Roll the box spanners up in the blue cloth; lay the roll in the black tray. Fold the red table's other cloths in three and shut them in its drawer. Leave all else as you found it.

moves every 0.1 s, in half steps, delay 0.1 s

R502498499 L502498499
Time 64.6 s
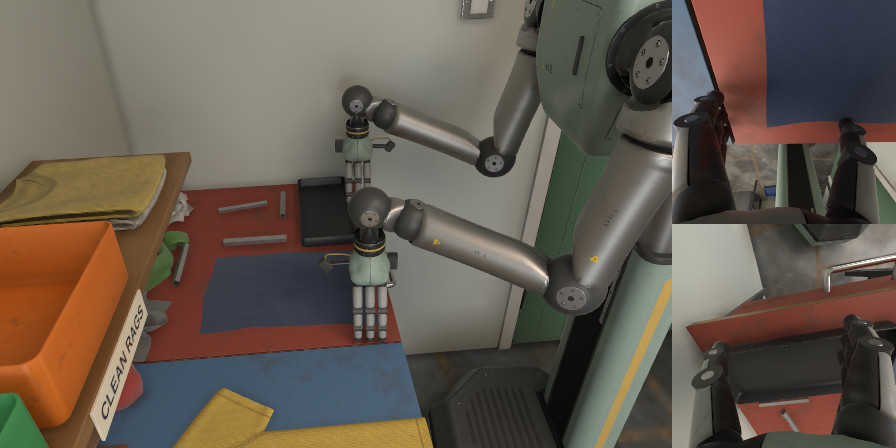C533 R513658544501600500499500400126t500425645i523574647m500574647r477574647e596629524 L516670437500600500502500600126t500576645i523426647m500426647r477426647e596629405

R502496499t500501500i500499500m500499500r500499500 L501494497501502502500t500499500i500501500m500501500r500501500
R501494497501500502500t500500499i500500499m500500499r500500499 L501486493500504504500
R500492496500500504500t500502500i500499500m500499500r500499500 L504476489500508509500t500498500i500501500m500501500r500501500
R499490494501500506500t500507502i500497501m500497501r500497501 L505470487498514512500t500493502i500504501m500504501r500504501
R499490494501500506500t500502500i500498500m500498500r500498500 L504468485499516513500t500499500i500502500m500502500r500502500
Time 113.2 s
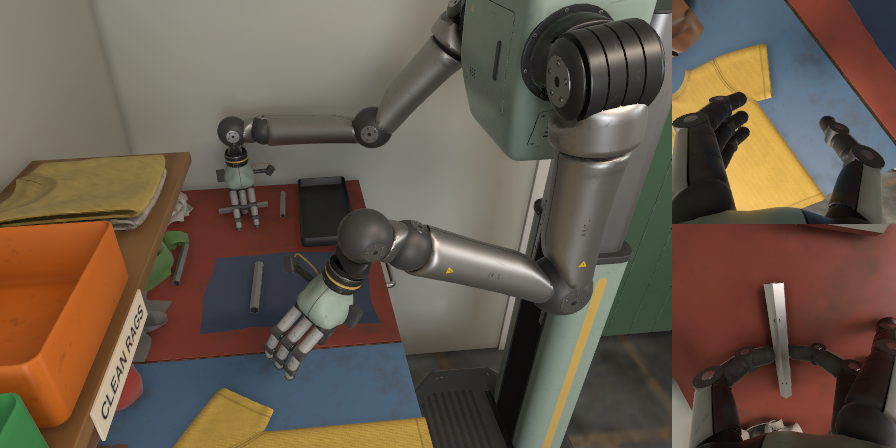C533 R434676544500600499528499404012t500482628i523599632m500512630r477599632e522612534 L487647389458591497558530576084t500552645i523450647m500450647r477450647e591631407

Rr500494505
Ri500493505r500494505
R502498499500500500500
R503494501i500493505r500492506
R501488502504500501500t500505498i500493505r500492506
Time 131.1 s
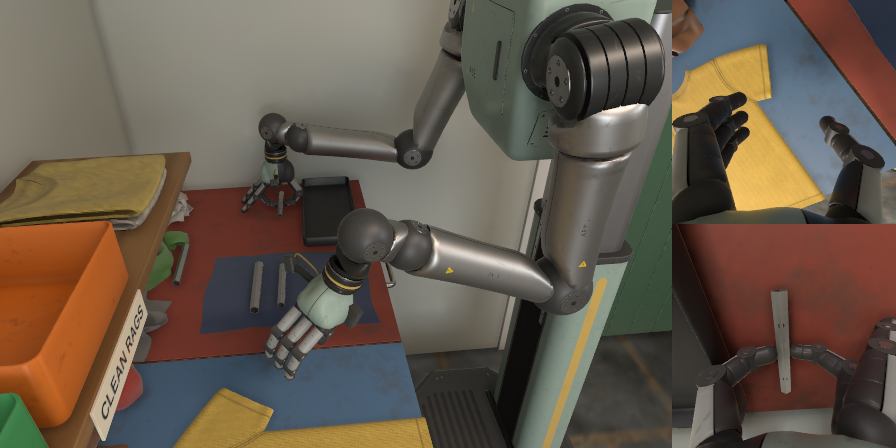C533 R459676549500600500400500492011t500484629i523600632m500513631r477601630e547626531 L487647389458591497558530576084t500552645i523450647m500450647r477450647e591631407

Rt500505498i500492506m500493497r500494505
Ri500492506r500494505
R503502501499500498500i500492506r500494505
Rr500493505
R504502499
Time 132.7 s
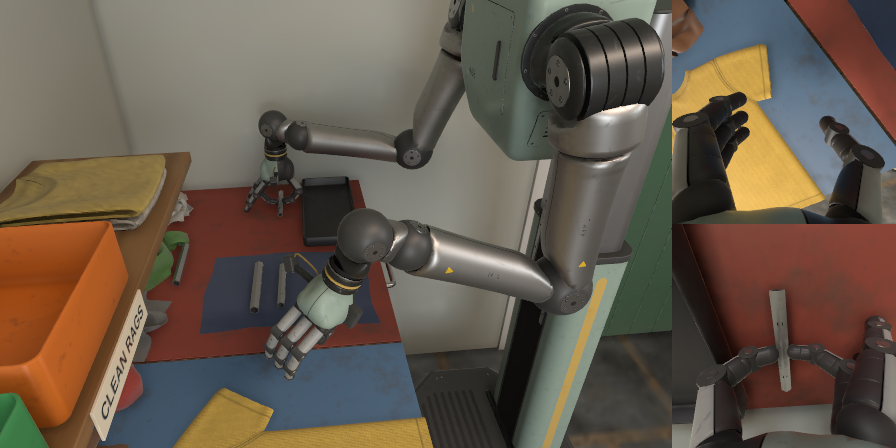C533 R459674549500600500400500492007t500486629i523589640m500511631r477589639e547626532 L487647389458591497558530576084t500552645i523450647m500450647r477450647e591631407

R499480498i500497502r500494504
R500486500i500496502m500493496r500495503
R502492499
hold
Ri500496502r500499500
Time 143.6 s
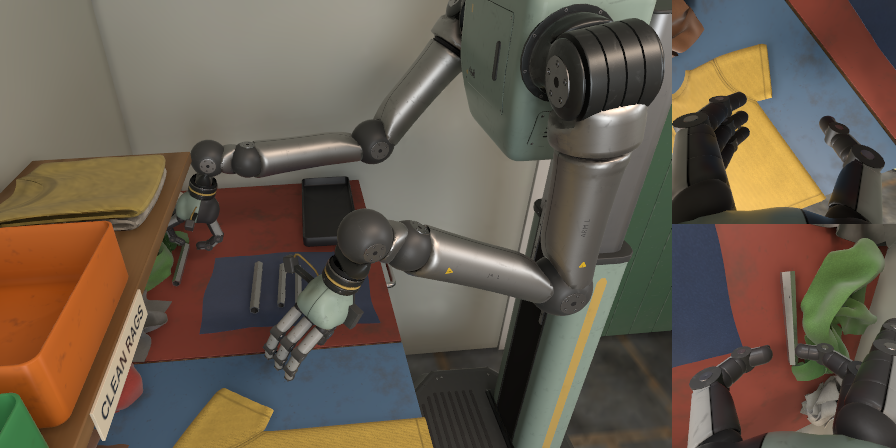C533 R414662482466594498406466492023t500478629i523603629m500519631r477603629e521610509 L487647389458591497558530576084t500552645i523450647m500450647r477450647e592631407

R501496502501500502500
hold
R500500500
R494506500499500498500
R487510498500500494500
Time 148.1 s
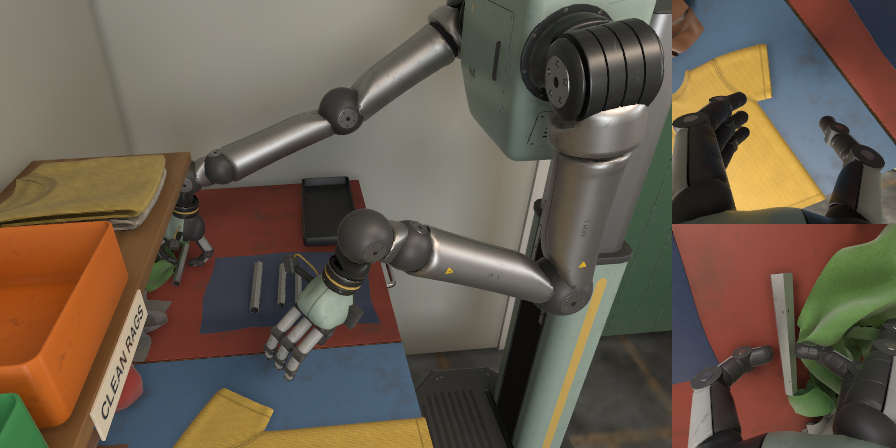C533 R409675481480598498402480491022t500479629i523603629m500519631r477603629e504590504 L487647389458591497558530576084t500552645i523450647m500450647r477450647e592631407

R513498500500500494500
R513496502500500494500
R514498504500500494500m500500499
R516498503500500494500
R515496501500500494500
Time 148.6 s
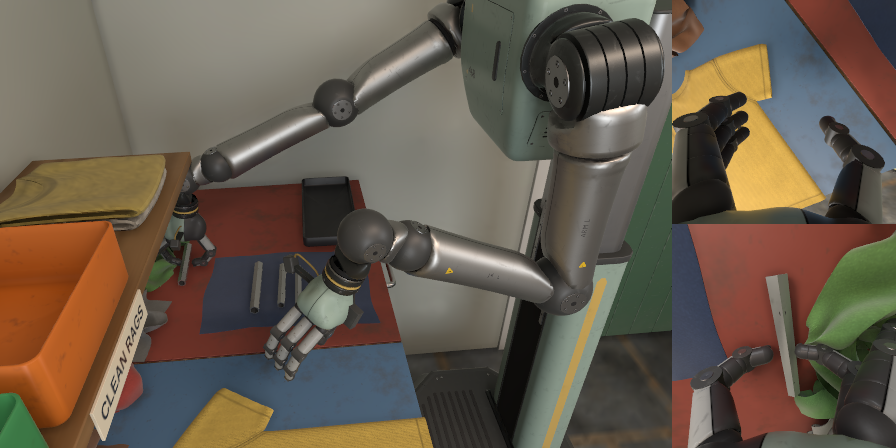C533 R411675481486599499401486491022t500479629i523603629m500519631r477603629e501585503 L487647389458591497558530576084t500552645i523450647m500450647r477450647e592631407

R515496501501500496500e494492502
R516496503501500496500e499502504
R516498505500500494500e499494503
R514496504m500499501e488484502
R513496502501500496500e494482500
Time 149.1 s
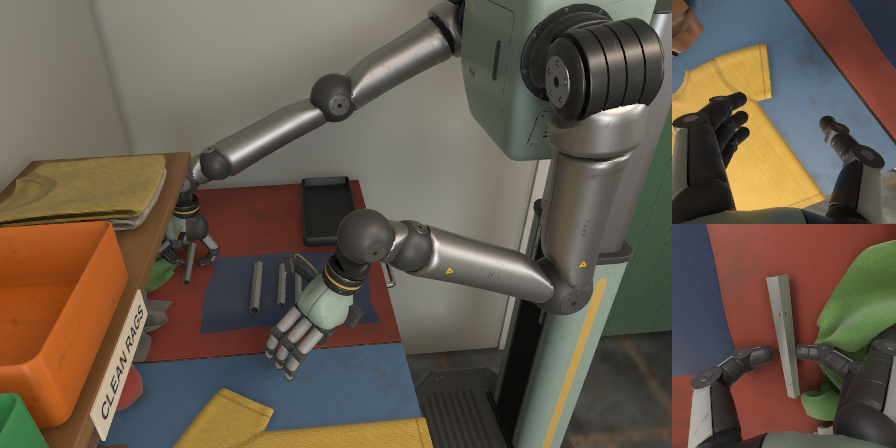C533 R414675482491600499401491491022t500479629i523603629m500519630r477603629e500582504 L487647389458591497558530576084t500552645i523450647m500450647r477450647e592631407

R511496503e495490497
R511498501499500498500
hold
hold
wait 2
Rm500499499
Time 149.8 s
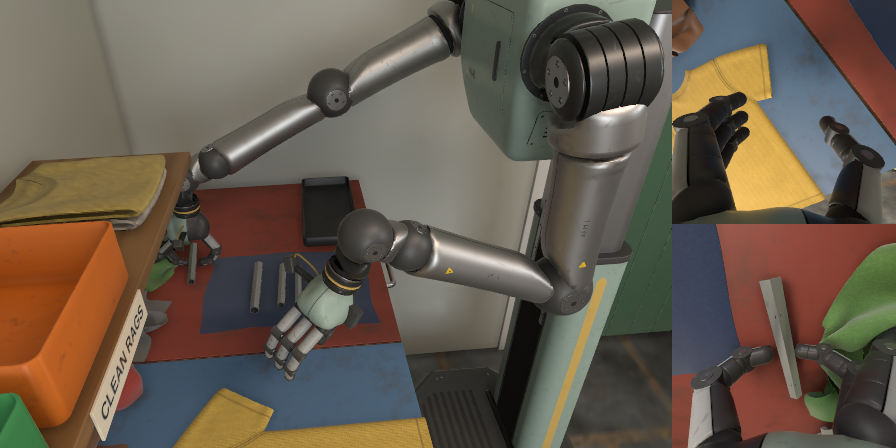C533 R415675482494600499401494491022t500479629i523603629m500519631r477603629e499580503 L487647389458591497558530576084t500552645i523450647m500450647r477450647e592631407

hold
R508498504500498500500e496490499
R509498503e495492497
R511498503499496498500e505512503
R511500503e509524503
R510502505502496499500e503506501
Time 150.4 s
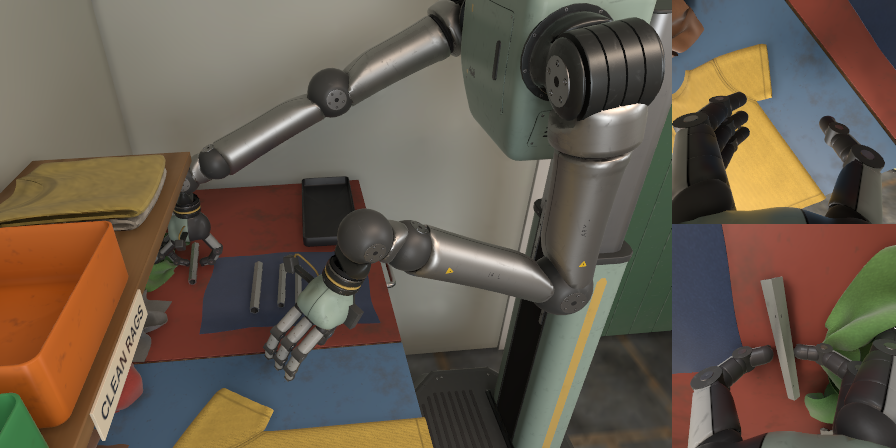C533 R416676482494600499401494489021t500479629i523603629m500518630r477603629e499580503 L487647389458591497558530576084t500552645i523450647m500450647r477450647e592631407

Rm500500501e496490499
R505496503498502501500e499504498
Re502508499
hold
hold
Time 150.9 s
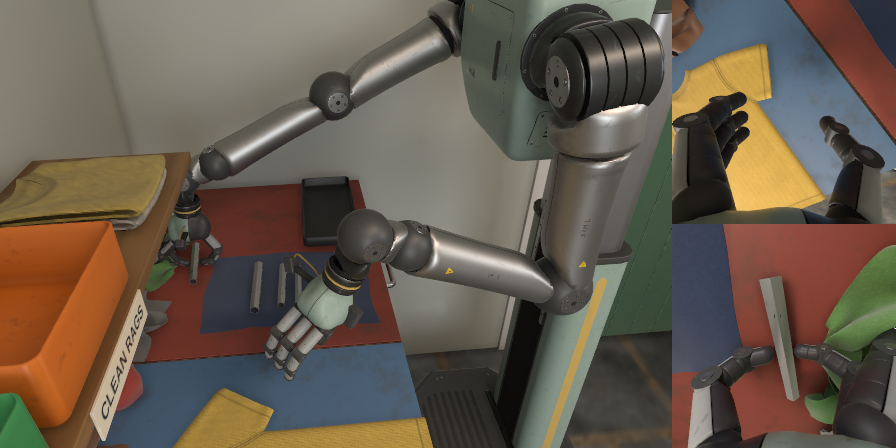C533 R416676482494600499401494489021t500480629i523603629m500519631r477603629e500582503 L487647389458591497558530576084t500552645i523450647m500450647r477450647e592631407

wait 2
Rt500502500m500497499
Rt500505500m500494499
hold
Rm500498500
Rt500501499i500499501m500497498r500499501
Rt500503498i500497503m500494497r500496503
Rt500504497i500493506m500491495r500494505
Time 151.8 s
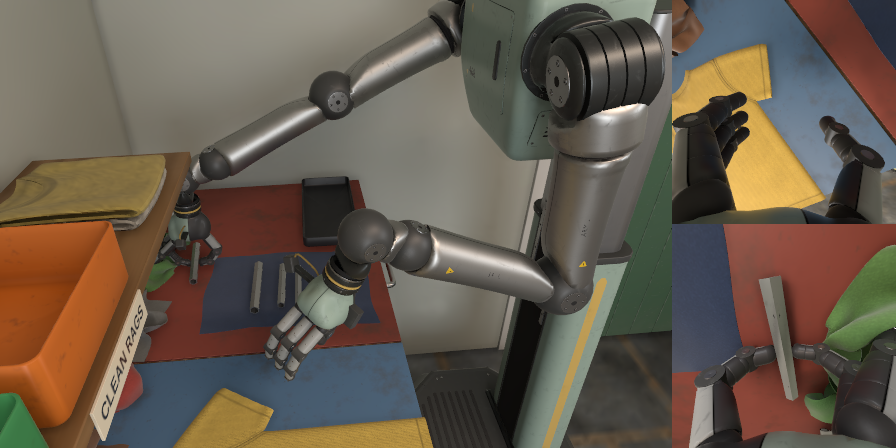C533 R416676482494600499401494489015t500483629i523603629m500516631r477603629e500581503 L487647389458591497558530576084t500552645i523450647m500450647r477450647e592631407

R507498502i500492506r500494505
R507498502i500493506r500494505
Rt500504498i500494505r500494505
Ri500493504r500493505
R507498502r500493505
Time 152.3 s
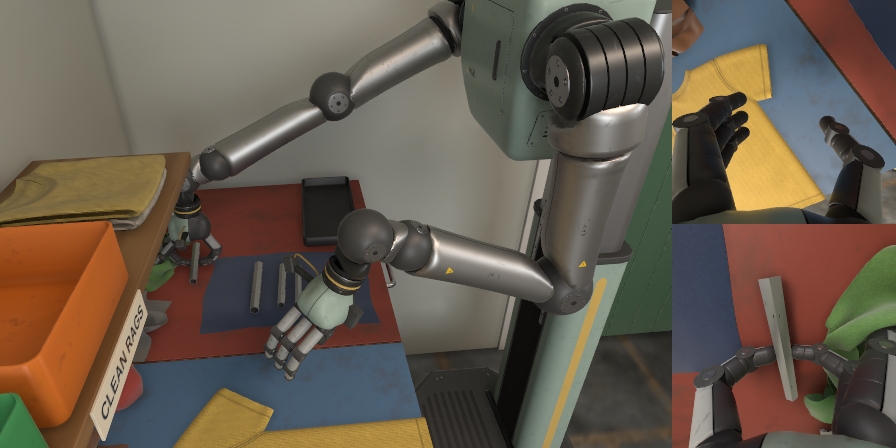C533 R415676482494600499401494489014t500483628i523594636m500515630r477595636e500582503 L487647389458591497558530576084t500552645i523450647m500450647r477450647e592631407

hold
Ri500498501m500492497r500495503
hold
hold
Rt500505498r500495503
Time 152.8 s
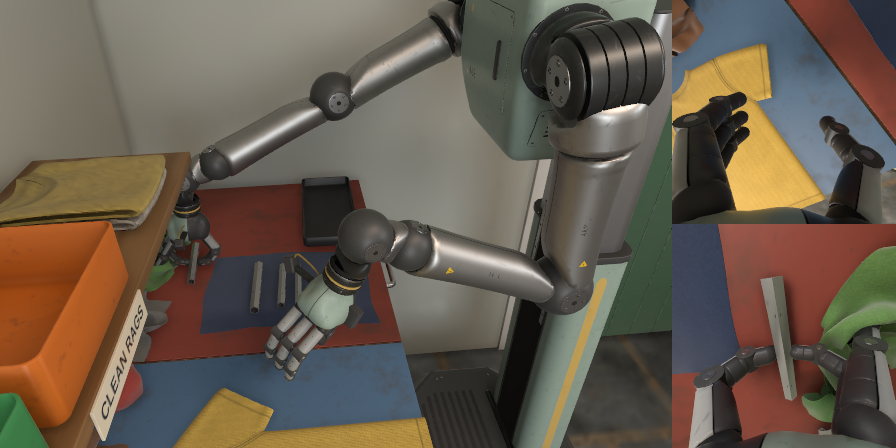C533 R415675482493600498401492489013t500483628i523589640m500514630r477590639e500582503 L487647389458591497558530576084t500552645i523450647m500450647r477450647e592631407

Rm500492496r500494504
hold
hold
R505496503500500500500r500497502
R509492503501498497500
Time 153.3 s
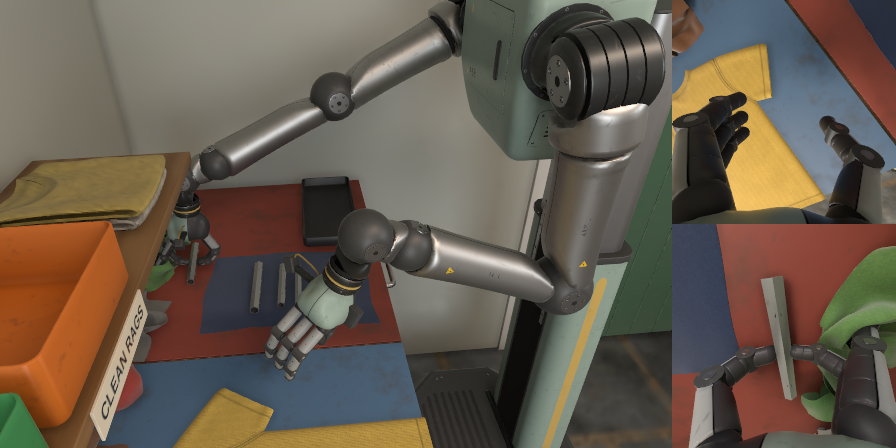C533 R414675482492600498401492489013t500483629i523588641m500514630r477588641e500582503 L487647389458591497558530576084t500552645i523450647m500450647r477450647e592631407

R516486503
R516480503502498499500r500500499
R514476504501500504500
R511478503500502506500r500499500
R509480501500504506500r500495503
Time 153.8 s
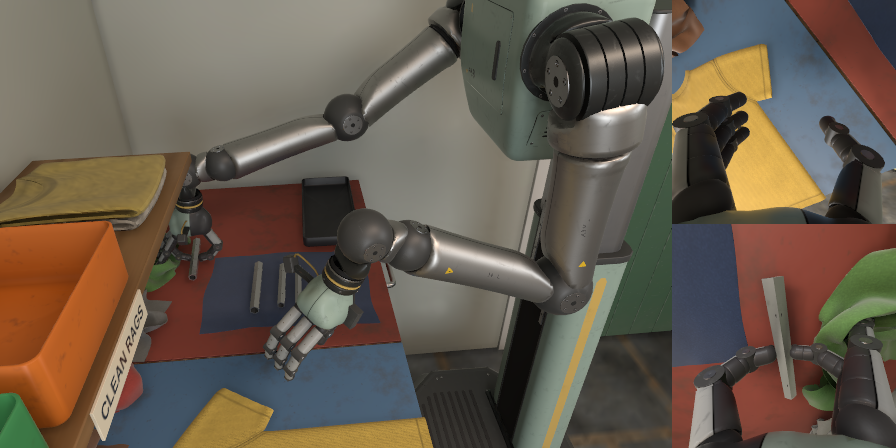C533 R416671482490599499401490488012t500483629i523584643m500513630r477586641e509596505 L487647389458591497558530576084t500552645i523450647m500450647r477450647e592631407

R506482500501504508500r500493503
R506482500499502509500
R507490502499502504500
Rr500498501
hold
